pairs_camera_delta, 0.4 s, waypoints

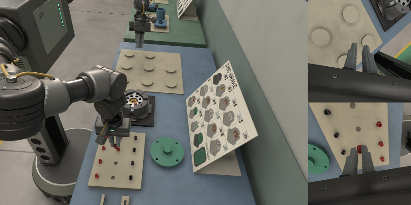R -141 149 773, -6 71 70, -100 -7 -1, 10. L -80 -304 1137, -8 95 32, -72 17 -67, 12. Base. Camera 769, 6 -71 -70

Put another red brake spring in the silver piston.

R: position x=+22 y=-121 z=+113 rotation rx=+0.0 ry=-0.3 rz=+0.2 grip=-4 | L: position x=+1 y=+0 z=+1 rotation rx=+0.0 ry=-0.1 rz=+0.0 | base forward=+0 left=+0 turn_left=+0.0
